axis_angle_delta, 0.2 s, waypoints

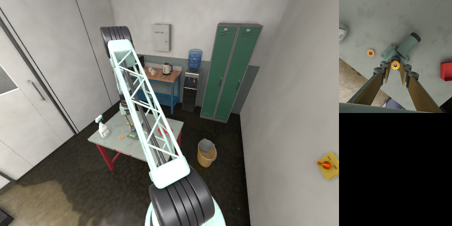R 652 -562 145, 0 0 -100, -82 -57 0, 29. Camera 11 129 981, 28 -73 -62, -93 -36 0

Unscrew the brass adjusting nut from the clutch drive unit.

position: -0.1 0.1 0.3; rotation: -0.01 0.03 1.00 3.1; gripper: 2.0
